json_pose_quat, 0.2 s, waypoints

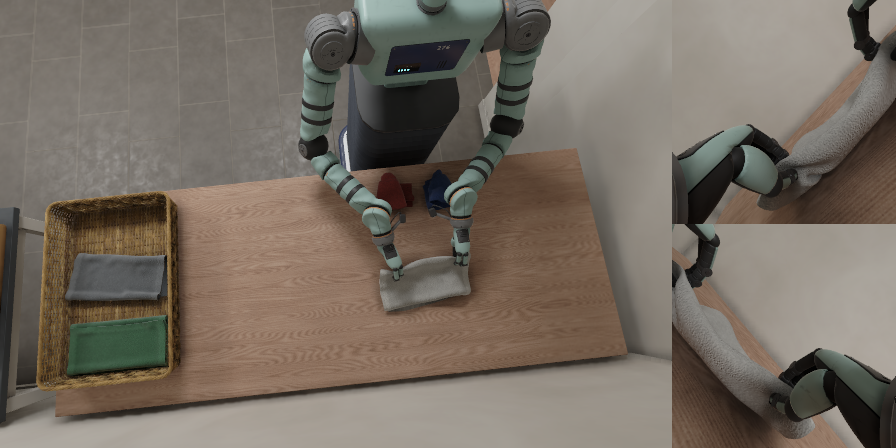R 598 -98 58, 48 10 -87, 86 17 49, 4, tips 14 34 102, 18 50 105, 4 51 105. L 578 93 56, 48 1 -88, -88 -2 -48, 1, tips 13 -35 102, 17 -50 105, 3 -49 104. Base. Camera 654 -273 1186, -20 1 -98, 10 99 -1
{"right": {"position": [0.598, -0.098, 0.058], "rotation": [0.158, 0.612, 0.750, 0.196], "gripper": 0.004, "thumb": [0.014, 0.034, 0.102], "index": [0.018, 0.050, 0.105], "middle": [0.004, 0.051, 0.105]}, "left": {"position": [0.578, 0.093, 0.056], "rotation": [0.178, -0.694, 0.676, -0.172], "gripper": 0.001, "thumb": [0.013, -0.035, 0.102], "index": [0.017, -0.050, 0.105], "middle": [0.003, -0.049, 0.104]}, "base": [0.000, 0.000, 0.000]}

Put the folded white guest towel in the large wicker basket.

{"right": {"position": [0.604, -0.098, 0.076], "rotation": [0.156, 0.614, 0.749, 0.195], "gripper": 0.000, "thumb": [0.014, 0.043, 0.099], "index": [0.017, 0.040, 0.101], "middle": [0.004, 0.047, 0.103]}, "left": {"position": [0.586, 0.094, 0.074], "rotation": [0.176, -0.687, 0.684, -0.174], "gripper": 0.000, "thumb": [0.014, -0.045, 0.098], "index": [0.017, -0.040, 0.101], "middle": [0.003, -0.047, 0.103]}}
